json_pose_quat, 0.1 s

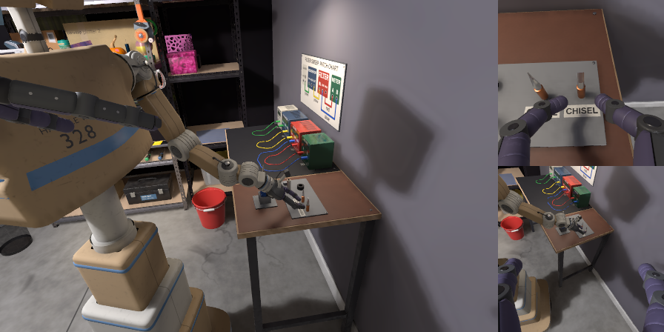R 348 -257 1390, 26 80 -54, 97 -24 11, 126, tips 0 -74 146, 0 74 147. L 561 297 885, 74 25 -63, 32 -95 0, 29, tips 0 24 146, 0 -22 146. Base. Camera 565 -479 1468, -21 85 -48, 98 20 -7
{"right": {"position": [0.348, -0.257, 1.390], "rotation": [0.254, -0.674, -0.564, -0.404], "gripper": 0.126, "thumb": [0.000, -0.074, 0.146], "index": [0.000, 0.074, 0.147]}, "left": {"position": [0.561, 0.297, 0.885], "rotation": [0.069, -0.890, -0.148, -0.425], "gripper": 0.029, "thumb": [0.000, 0.024, 0.146], "index": [0.000, -0.022, 0.146]}, "base": [0.000, 0.000, 0.000]}

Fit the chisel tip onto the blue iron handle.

{"right": {"position": [0.347, -0.257, 1.390], "rotation": [0.253, -0.675, -0.564, -0.404]}, "left": {"position": [0.566, 0.299, 0.879], "gripper": 0.030, "index": [0.000, -0.023, 0.146]}}
